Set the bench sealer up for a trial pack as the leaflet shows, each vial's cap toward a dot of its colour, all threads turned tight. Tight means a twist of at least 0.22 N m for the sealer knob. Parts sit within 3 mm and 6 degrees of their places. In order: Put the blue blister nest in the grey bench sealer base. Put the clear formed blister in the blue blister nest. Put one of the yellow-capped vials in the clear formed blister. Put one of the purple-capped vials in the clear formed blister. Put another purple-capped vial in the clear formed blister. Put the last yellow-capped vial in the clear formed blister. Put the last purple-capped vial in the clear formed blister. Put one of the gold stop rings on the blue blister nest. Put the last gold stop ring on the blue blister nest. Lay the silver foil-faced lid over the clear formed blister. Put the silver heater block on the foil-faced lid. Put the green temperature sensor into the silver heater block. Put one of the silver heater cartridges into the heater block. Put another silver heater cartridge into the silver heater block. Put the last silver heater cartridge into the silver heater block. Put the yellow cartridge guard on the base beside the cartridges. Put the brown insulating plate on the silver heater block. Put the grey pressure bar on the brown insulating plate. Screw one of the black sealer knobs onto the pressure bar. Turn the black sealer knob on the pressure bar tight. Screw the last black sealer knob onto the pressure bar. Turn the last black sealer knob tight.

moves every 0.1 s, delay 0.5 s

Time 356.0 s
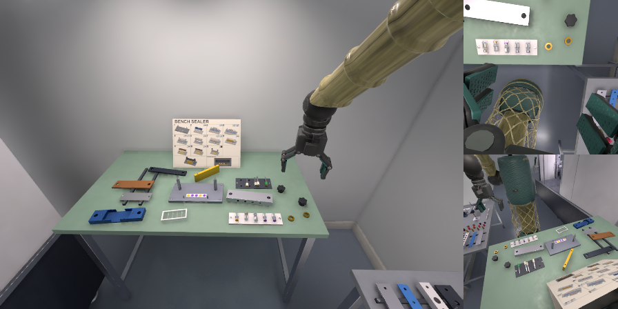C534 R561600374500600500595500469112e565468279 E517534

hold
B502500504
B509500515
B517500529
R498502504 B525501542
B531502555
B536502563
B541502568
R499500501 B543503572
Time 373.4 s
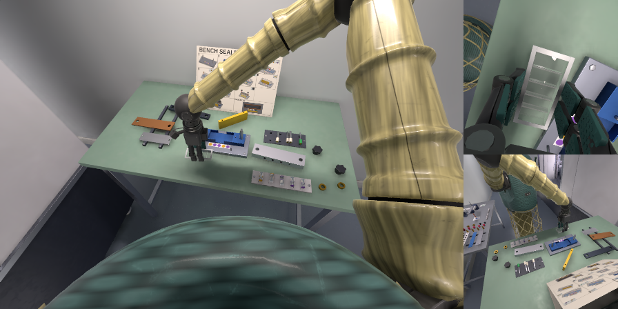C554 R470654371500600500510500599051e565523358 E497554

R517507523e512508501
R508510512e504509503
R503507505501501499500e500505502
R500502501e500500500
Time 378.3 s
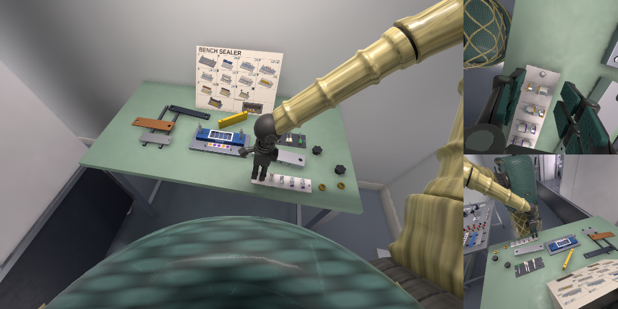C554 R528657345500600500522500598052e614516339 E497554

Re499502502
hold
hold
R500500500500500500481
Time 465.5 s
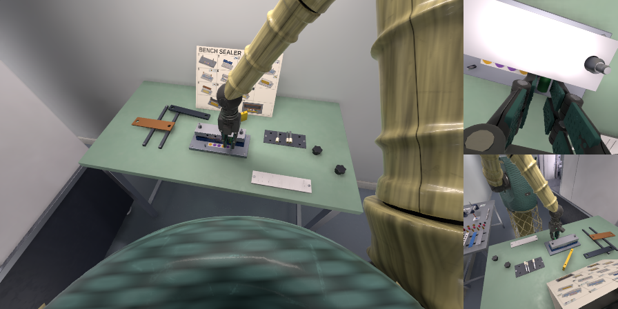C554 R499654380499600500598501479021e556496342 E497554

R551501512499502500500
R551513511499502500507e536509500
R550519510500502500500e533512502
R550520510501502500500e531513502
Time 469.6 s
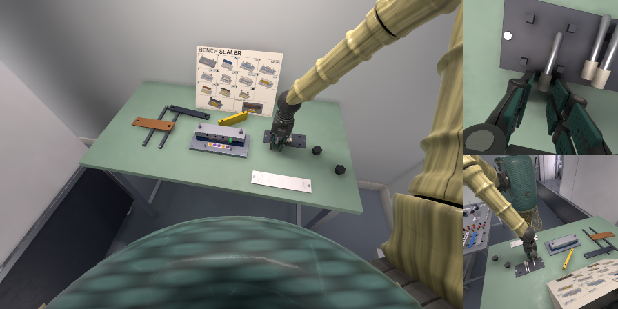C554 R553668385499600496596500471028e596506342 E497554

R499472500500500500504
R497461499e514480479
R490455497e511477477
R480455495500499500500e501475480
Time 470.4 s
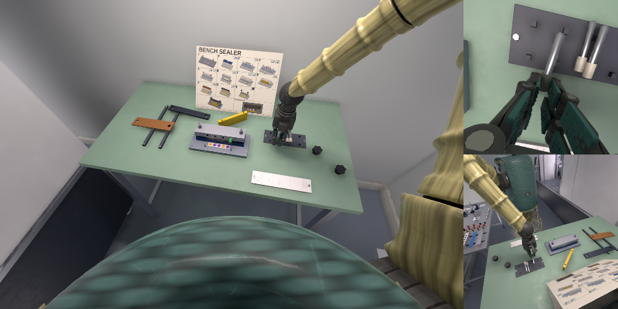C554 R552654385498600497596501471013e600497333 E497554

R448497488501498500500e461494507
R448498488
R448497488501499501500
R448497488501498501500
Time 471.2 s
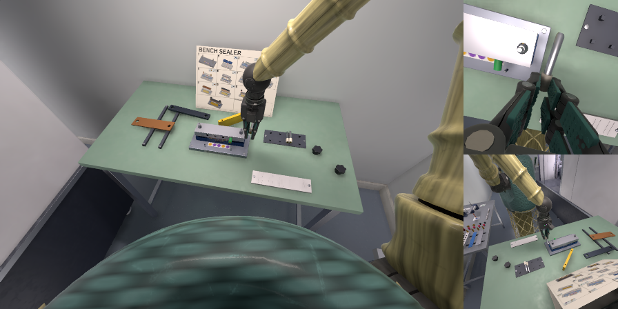C554 R515638377499600498597500475013e571485333 E497554

R453503489
R457507490501499501500e466507503
R468515493e472511506
R483523497500499501500
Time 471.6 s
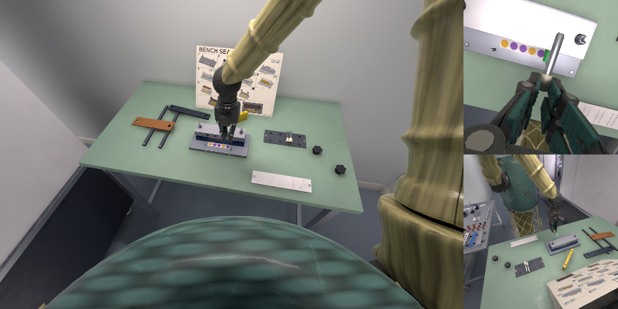C554 R492637372500600499597500477013e553485334 E497554

R494526501
R500526504
R502523506
R502519506
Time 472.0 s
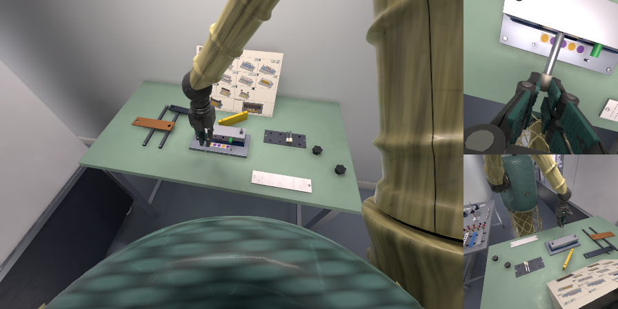C554 R472639368499600500598501479013e538488335 E497554

R501512505
R500505502
hold
hold
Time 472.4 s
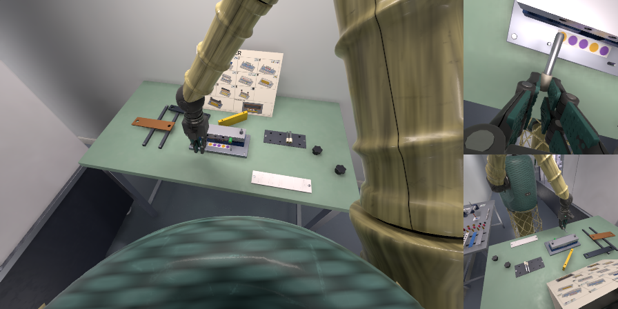C554 R470651369499600500598501480013e532495339 E497554

hold
R501500504501500499500
R502499507
R501499508
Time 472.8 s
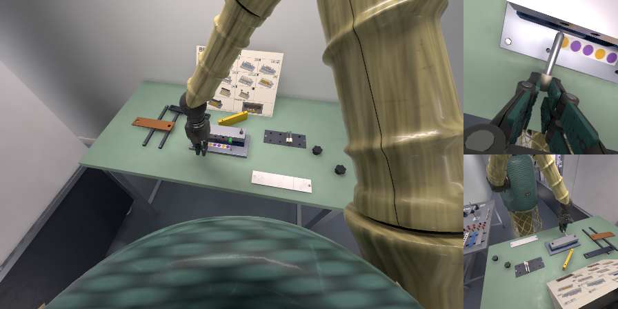C554 R470655370499600500598501480013e530497341 E497554

R502500510e506504504
R503500514e508506506
R503500517e509507507
R503500518e509508507
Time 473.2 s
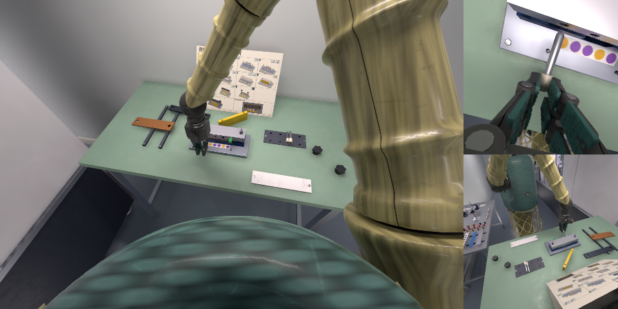C554 R470655371499600501598501480013e530497341 E497554

R503500518e508507506
R502499515e506506505
R502500512e505505505
R501500507e502503502
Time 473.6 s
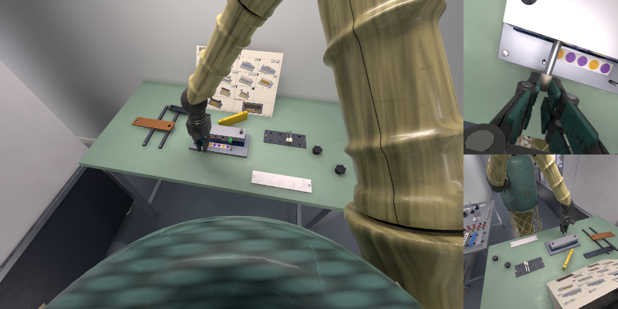C554 R471655377499600501598501480013e533499343 E497554

Re500501500
hold
hold
R500500500501500500510
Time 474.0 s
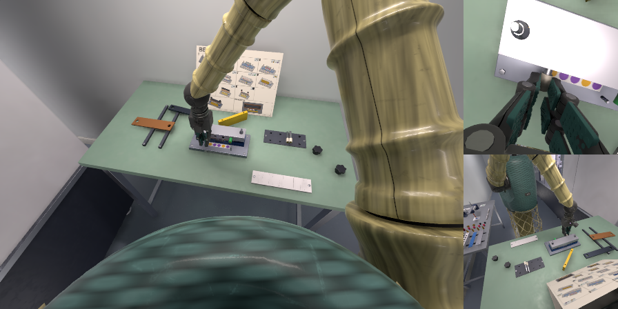C554 R473655384500600501598501480013e536502346 E497554

R500500500501500500508
hold
R500500500
R500498500
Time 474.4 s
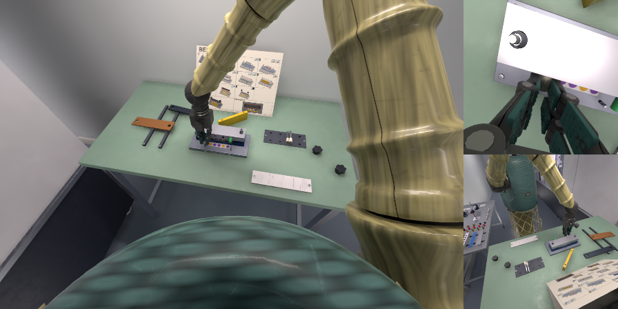C554 R473655385500600501598501480013e537502346 E497554

R500489500
R501478500
R505466500e521481491
R512459499500500501500
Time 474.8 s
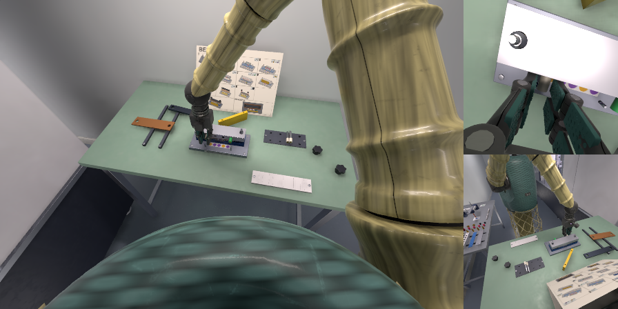C554 R473655385500600501598501480021e536502345 E497554

R527463501500500503500
R541474501500499505500
R549489501500499506500e558492493
R553501502501500506500e558500495
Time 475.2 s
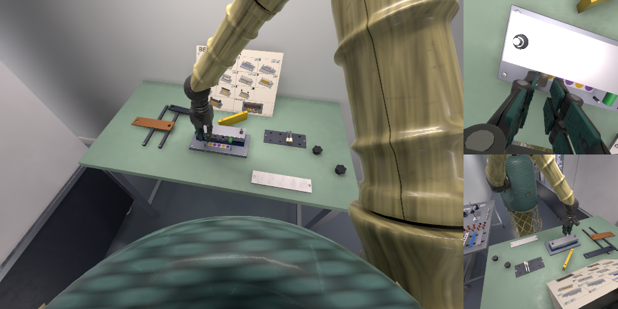C554 R474646385500600502598501480021e541497343 E497554

R553508502501500506500e557505496
R552510501501500506500e556507495
R552509501501500506500e557509494
R553509501501500506507e559512491
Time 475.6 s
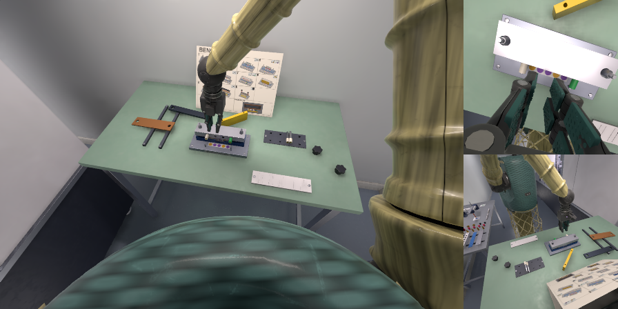C554 R489635385493600503598507481021e561489337 E497554

R553510502501500506500e561516489
R553510502501500506500e563519485
R552509501501500505500e562522482
R552509501501500505500e562525479
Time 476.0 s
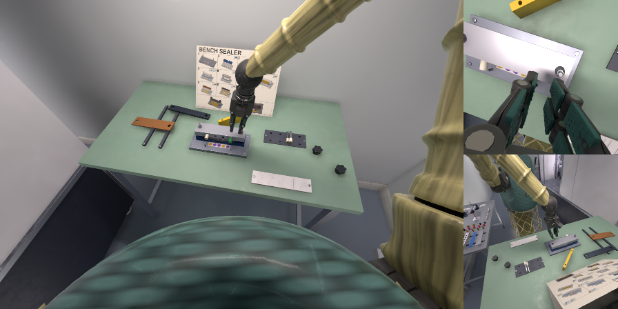C554 R513638385483599504597517481021e587492335 E497554

R553509501501500506500
R553510502501500506500
R551510502501500506500
R548511501501500505500e552536470
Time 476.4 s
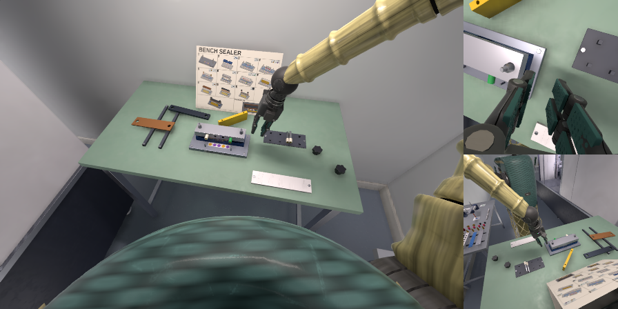C554 R536643386474596506595526481028e614500328 E497554

R542513501501500504500
R535516501500500504500
R522517501500500503500
R511515501
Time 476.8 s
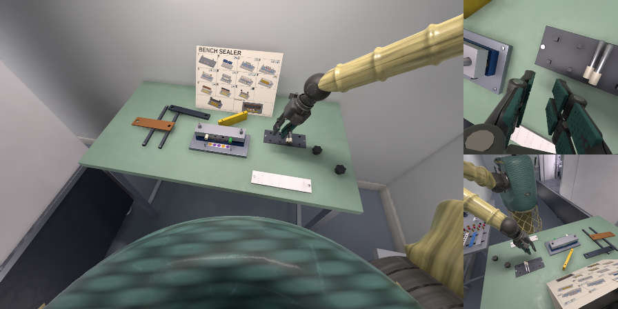C554 R559647386465594508592535482028e640514316 E497554

R503509500
hold
hold
hold
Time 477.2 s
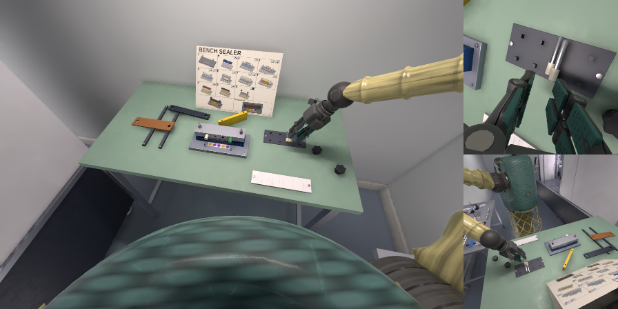C554 R574654386459591508589541482028e655527306 E497554

R497506500500500499500
R494513500499500498500
R492517500
R492517500e492506514
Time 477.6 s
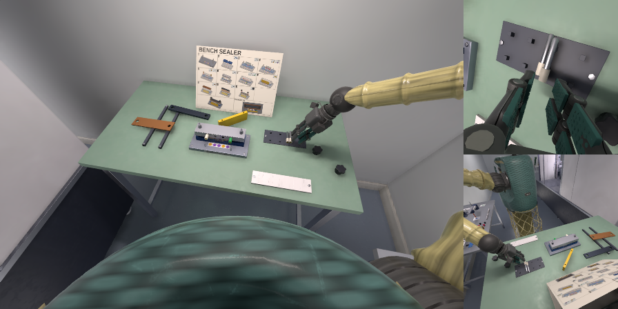C554 R575656386460591508589541483028e655528307 E497554

R494513500e493505511
R495509500e495504508
R497505500e498503504
Re500501501
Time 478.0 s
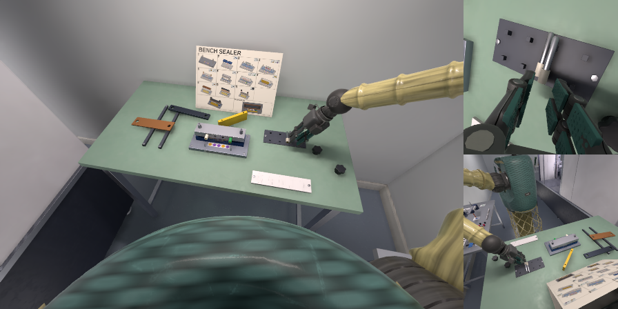C554 R574661386461592507590539482028e652528311 E497554

hold
hold
R499499500500500499481
hold
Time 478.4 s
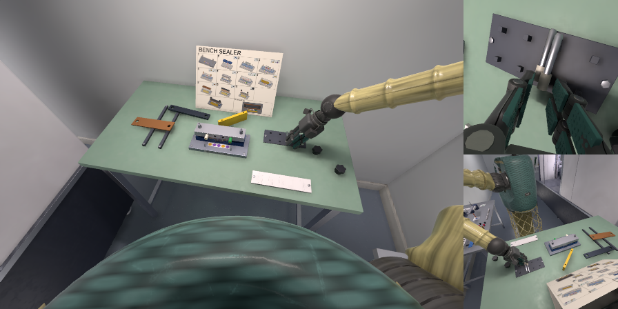C554 R571666387461592507590539482028e650530315 E497554

R499499500500500500500
hold
hold
hold
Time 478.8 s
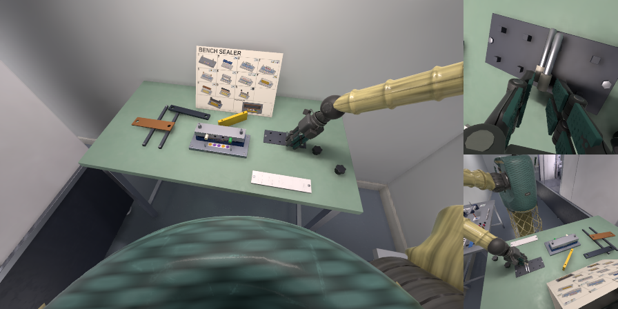C554 R571666387462592507590539482028e650530315 E497554

hold
hold
R499494499
R498484499500500500495
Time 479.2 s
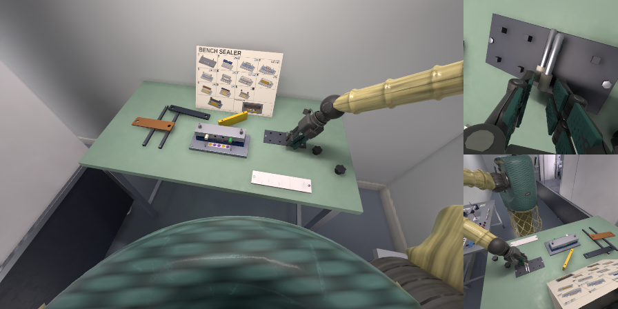C554 R571666387462592507590539482022e650530315 E497554

R490473498500500499500e496482494
R478466495500500497500e485471499
R466467492499500495500e471461508
R456474490499500494500e456457518
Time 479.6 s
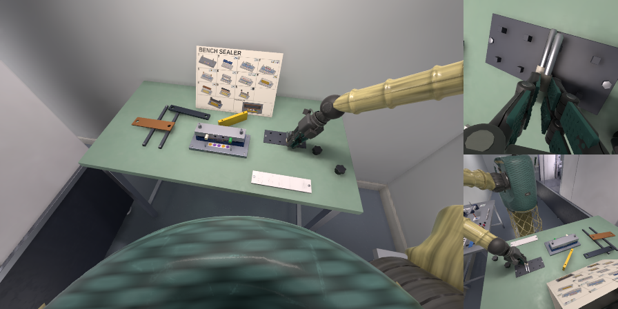C554 R571665386462592507590539482013e650529315 E497554

R450481488498500494500e445458524
R447486487498500494500e439461524
R447487487499500494500e435464522
R447488487499500494500e433467518
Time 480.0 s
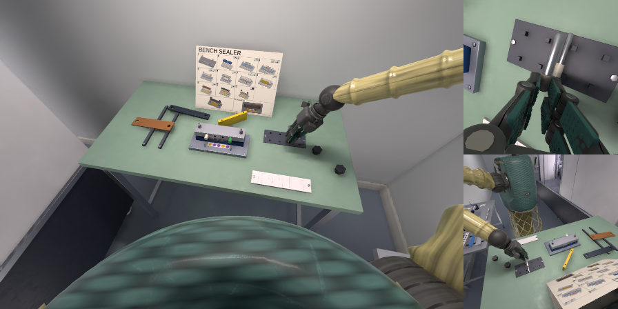C554 R563652385465593507591536482013e643517315 E497554

R447487487499500494500e433471515
R447488487499500494500e435475511
R447487488499500494500e436478507
R447488488498500494500e438483504
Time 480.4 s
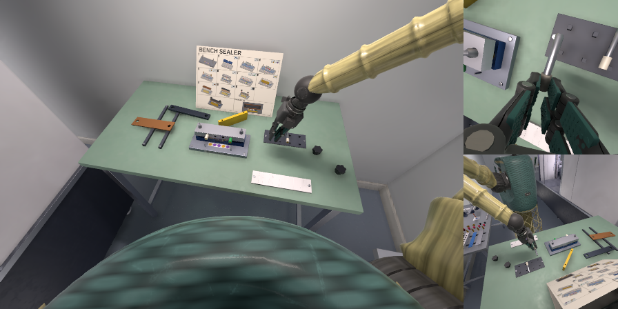C554 R541645380474596506594527481013e617500325 E497554

R448488488498500494500e441486502
R448488487499500494500e444488500
R449490487499500494500e446491499
R450493488499500494500e448496499
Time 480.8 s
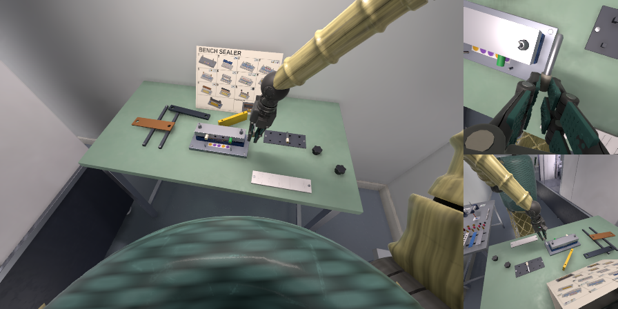C554 R518640375483599504597517480013e588488330 E497554

R455500490499500495500e452501501
R463511492499500496500e456507504
R476521494e465512508
R490528498500500499500e475515511
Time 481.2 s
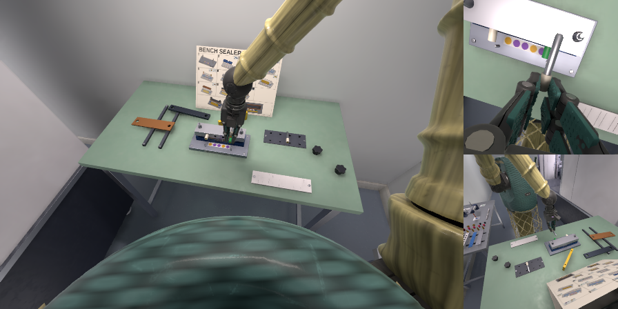C554 R495635370493600502598507480013e562482331 E497554

R499529501
R501529504
R501524506
R501520506
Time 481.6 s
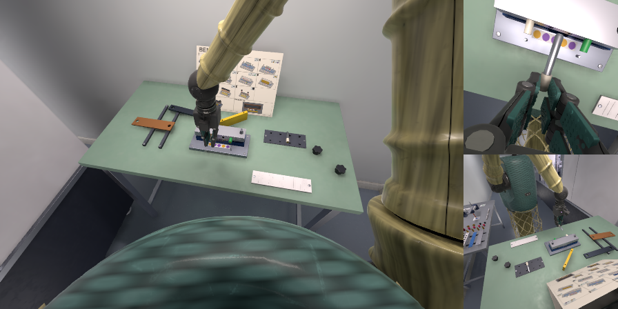C554 R479639366500600500598500480013e543485333 E497554

R501513505
hold
hold
hold
